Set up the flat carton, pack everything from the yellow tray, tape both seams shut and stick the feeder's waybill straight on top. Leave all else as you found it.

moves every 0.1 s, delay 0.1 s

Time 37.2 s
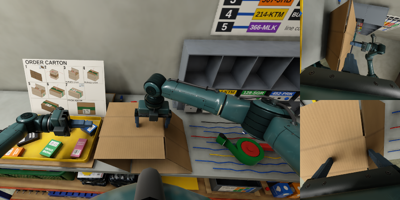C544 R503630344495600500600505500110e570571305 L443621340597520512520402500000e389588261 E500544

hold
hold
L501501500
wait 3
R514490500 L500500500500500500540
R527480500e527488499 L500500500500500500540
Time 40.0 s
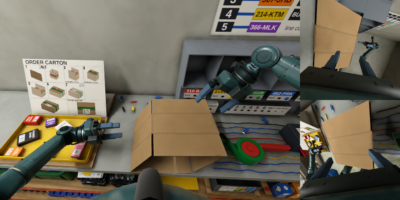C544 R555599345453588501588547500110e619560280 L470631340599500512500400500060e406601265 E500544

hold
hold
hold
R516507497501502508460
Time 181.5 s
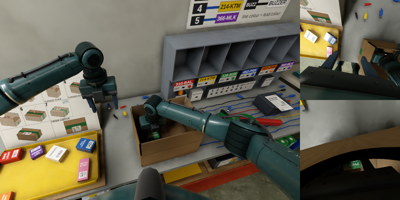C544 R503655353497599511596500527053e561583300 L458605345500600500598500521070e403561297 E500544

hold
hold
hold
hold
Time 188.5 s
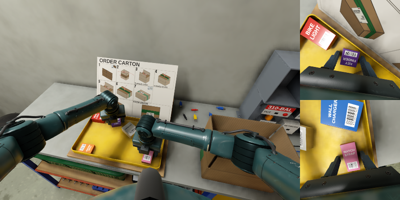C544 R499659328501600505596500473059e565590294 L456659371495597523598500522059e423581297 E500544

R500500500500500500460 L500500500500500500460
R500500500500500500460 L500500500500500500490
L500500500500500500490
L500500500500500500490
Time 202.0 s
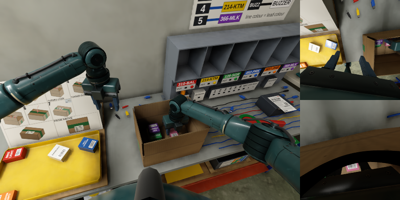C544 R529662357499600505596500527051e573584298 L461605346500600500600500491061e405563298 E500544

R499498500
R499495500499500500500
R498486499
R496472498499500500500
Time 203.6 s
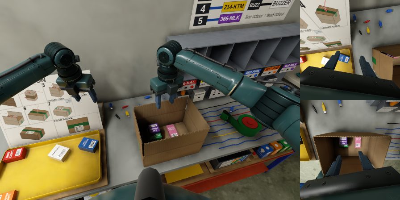C544 R513607354500600500585500552052e573563308 L434606360502598519600500491061e392561288 E500544

R462497498506473506500 L493500504
R479499499504485504500
hold
hold
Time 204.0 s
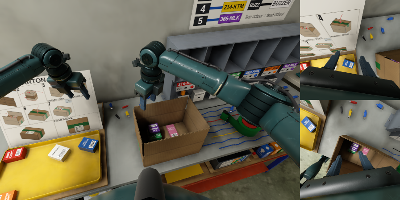C544 R498606353491599506561500579052e566562309 L427606364502597524600500490061e390561285 E500544

hold
R500500500500500500500 B500501503
B500504513
B499510528
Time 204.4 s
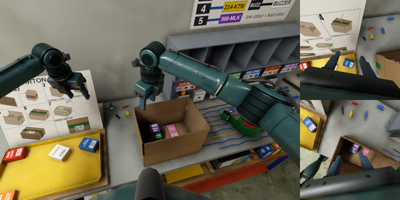C544 R498606353491599506561500579052e566563309 L427606363502597524600500491061e390561286 E500544

B498515545
B498520558
B498522566
B497523569
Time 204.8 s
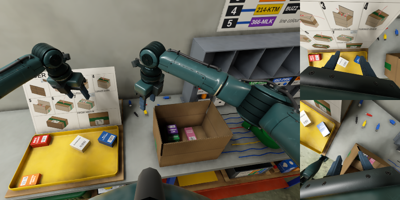C544 R498606353491599506561500579052e569563307 L427606363502597524600500491061e392561288 E500544

B497523568
B497521562
B498517552
B499512537
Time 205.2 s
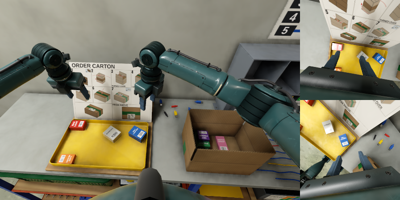C544 R499606353492599506561500579052e566562309 L427606363503597524600500491061e390561285 E500544

B500507521
hold
hold
hold
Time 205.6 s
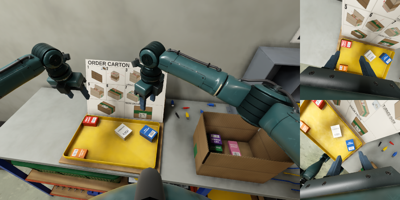C544 R499606353492599506561500579052e566562309 L427606363503597524600500490061e390561285 E500544

hold
hold
R500524499498500497518 L494524506491500501476
R501548499496499494500 L490547512484501502500
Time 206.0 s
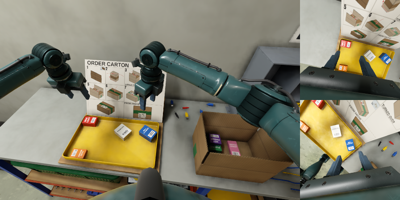C544 R498607353492599506561500579052e566563309 L427607364502597523600500490060e390561286 E500544

R501560500496499495500 L490559514487501501500
R500558501499499499500 L491559512
R499557499503499503500 L494559509508500500500
R498554500505499506500 L497556509517501499500
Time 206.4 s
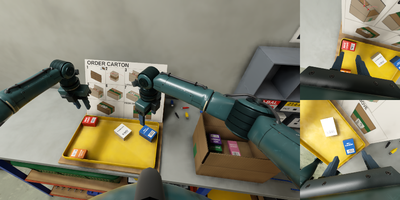C544 R498631353496600502560500580070e561571306 L423631369502600509599499490037e401567293 E500544

R499534501 L498536506514500499500
R500512501502500502500 L499513502507500499500
R499500500501500501500
hold
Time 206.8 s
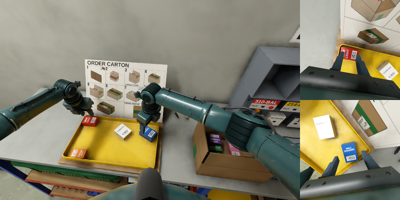C544 R498643353491599507559500581070e561578303 L422643371503597524599500489037e400575288 E500544

hold
hold
L500507500500499500500
L499514499
L499518499500498500500e505504503
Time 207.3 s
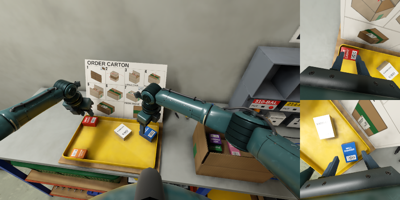C544 R498643353491599507559500581070e561578303 L422645371503597524599500490037e400576287 E500544

L499516499
L500509500500499500500
L500504499
hold
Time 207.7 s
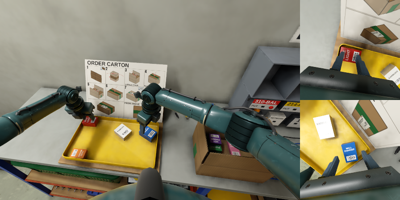C544 R498643353491599507559500581070e561578303 L422651371502597524600500492037e401577288 E500544

hold
L500501500
L500503500
L500505500
L500505500
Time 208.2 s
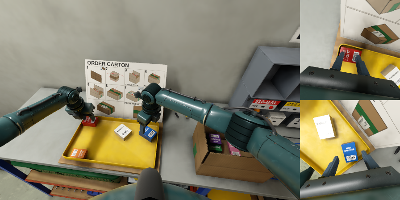C544 R498643353491599507559500581070e561578303 L422651371502597524600500492037e402577288 E500544

L500505500
L500500500
hold
hold
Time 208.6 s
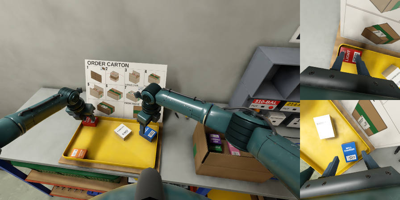C544 R498643353491599507559500581070e561578303 L422652371502597524600500492036e402578288 E500544

hold
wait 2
L503501500
L505501499
L507501498
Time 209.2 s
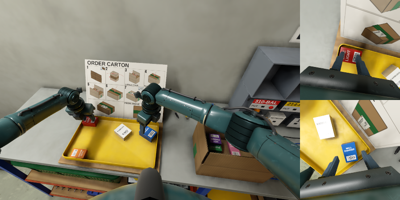C544 R498643353491599507559500581070e561578303 L422652371502597524600500492037e402578288 E500544

L507501496
L508501495
L508501495
L508501496
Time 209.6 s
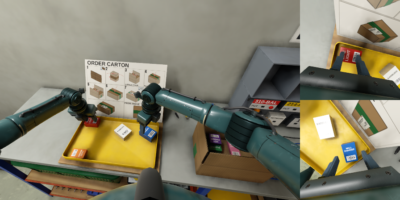C544 R498643353491599507559500581070e561578303 L425652369502597524600500492037e402578287 E500544

L508501496
L508501495
L507500495
L505497497
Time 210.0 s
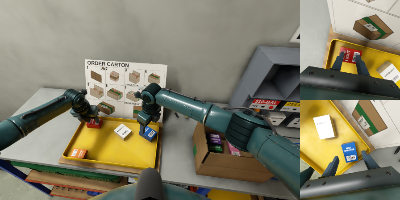C544 R498643353491599507559500581070e561578303 L429652367502597524600500492037e401579287 E500544

L503494499
L501494501
hold
hold
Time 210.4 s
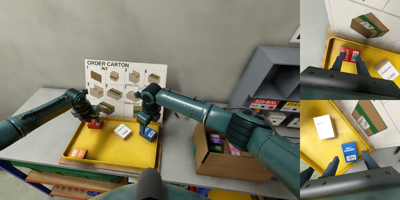C544 R498643353491599507559500581070e561578303 L430650367502597524600500492037e401578287 E500544

hold
L500497500500500500540
L500495500500500500540
L499494500500500500540
L500494500500500500540
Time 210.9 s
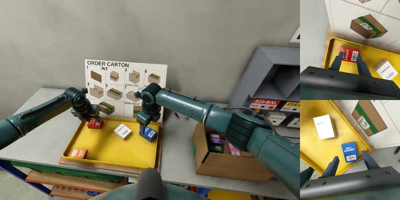C544 R498643353491599507559500581070e561578303 L430649367502597524600500492046e401578286 E500544

L500494500500500500532
L500495500
L500497500
hold
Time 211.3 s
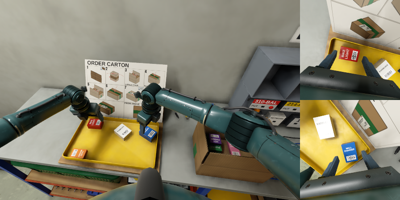C544 R498643353491599507559500581070e561578303 L430647367502597524600500492086e400577286 E500544

hold
hold
R500511499 L500506500
R500522498 L500511501500499500500
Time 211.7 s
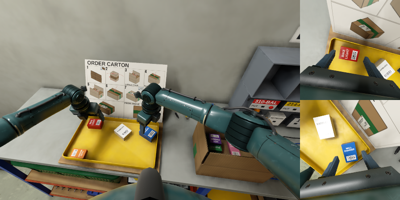C544 R498644353491599507559500580070e561579302 L430647367502597524600500492087e400577287 E500544

R500525498 L501516501
R500520500 L501517501
R501519500 L500518500
R500517500 L500517500
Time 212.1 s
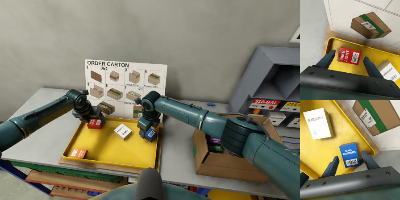C544 R498654353491599507559500581070e558582300 L430654367502597524600500493087e403580287 E500544

R500511500 L499511500
L500504500
hold
hold
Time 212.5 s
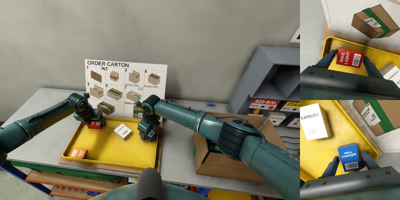C544 R498657353491599507559500581070e557583300 L430657367502597524600500493087e404581287 E500544

R500500500500500500460 L500500500500500500460
R500500500500500500460 L500500500500500500460
R500500500500500500460 L500499500500500500460
R500500500500500500460 L500499500500500500460
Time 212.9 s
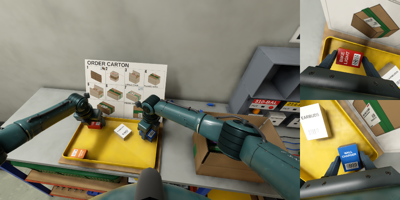C544 R498657353491599507559500581050e557583300 L430657367502597524600500493069e404581287 E500544

R500500500500500500460 L500500500500500500460
R500500500500500500490 L500500500500500500490
R500500500500500500490 L500500500500500500490
R500500500500500500490 L500500500500500500490
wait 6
R500483500 L500483500
R501465500500501500500 L500467500500501500500
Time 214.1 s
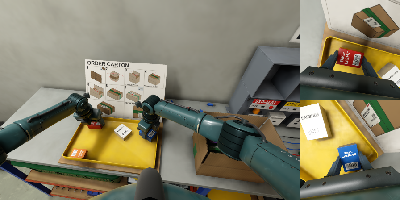C544 R498656352491599507559500581049e558583300 L430657367502597524600500493067e403580287 E500544

R504452500499505499500 L500462500499507501500e486482502
R507449499497511498500 L502469499498514502500
R511443500496517497500e513477511 L504474499498522503500
R515440499496521496500e512474511 L505478498498528503500
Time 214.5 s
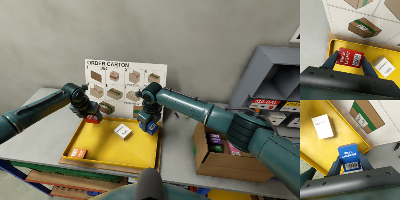C544 R500636352493600505568500574049e564575304 L431642367503597523598502479067e399574288 E500544

R520441498495523496500e513476509 L506480498497530504500
R527449497495522496500 L505481497497530504500
R540464498497516498500 L506480498497530504500
R552478497499510499500 L505479498498530504500
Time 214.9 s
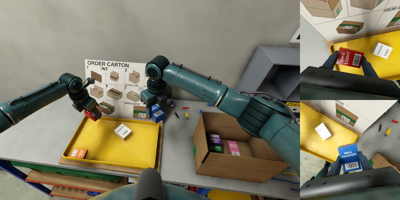C544 R508615352499600501585500552049e569569307 L433635366506598517582505443067e398570289 E500544

R561489496499507500500 L506480498498530504500
R563493496499507500500 L505480497497531504500
R564495497499507500500 L504480497497531504500
R565494496499506499500e545493478 L504480497497530504500
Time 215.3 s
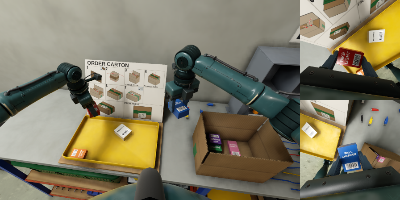C544 R535609350499600500592500540049e593567299 L435625365507599509544506410067e399565293 E500544

R565495496500506499500e543491476 L504480498498530504500
R564494496500506500500e540491474 L504480498498530504500
R564495496500506500500e536491473 L504480498497530504500
R560494497500506500500 L507481497497530504500
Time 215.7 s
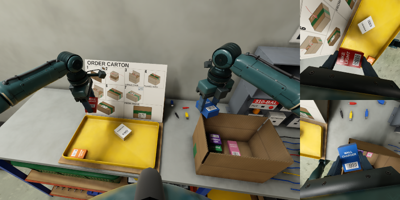C544 R563606349500600500595500531049e610563288 L437617364504600504501504400067e401560296 E500544

R538496498 L516483495498529503500
R514499499 L528486491499528502500
L544490487499526501500
L556493484500525501500e521497513
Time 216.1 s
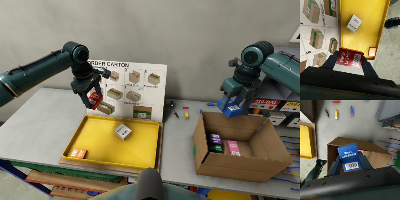C544 R576605348500600500596500527049e615562284 L446610361500600500460500408067e405558299 E500544

L563495482500524500500e526497515
L564495482500524500500
L563495482500524500500
L563494482500524499500
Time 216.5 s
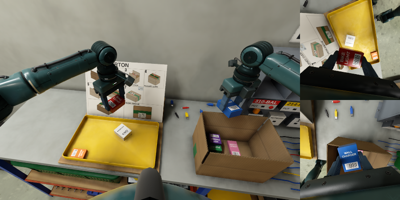C544 R576605348500600500596500527049e615562284 L472608354499600500430500428067e418557306 E500544

L563494482500524499500
L563495482500524500500
L563495482500524500500
L559495483500522500500
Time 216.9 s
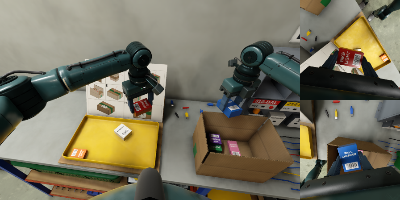C544 R576605348500600500596500527049e615562284 L496606347500600500412500453067e432557309 E500544

L537496489500514499500e528495502
L513498496e509495501
hold
hold
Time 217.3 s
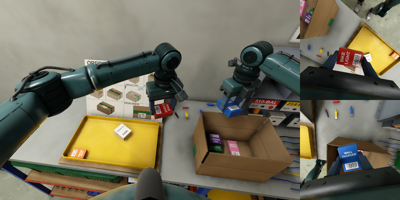C544 R576605348500600500596500527049e615562284 L512605343500600500404500473067e444555311 E500544

hold
L500500500
B500499496
B500495485
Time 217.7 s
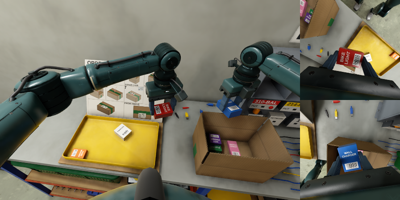C544 R576605348500600500596500527049e615562284 L512605343500600500404500473067e444555311 E500544

B500489468
B500483452
B499479440
B499476432
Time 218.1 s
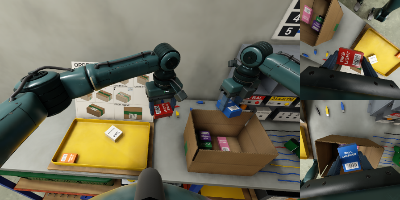C544 R576605348500600500596500527049e618562281 L512605343500600500404500473067e448555312 E500544

B499475429
B499476431
B499479438
B499483449
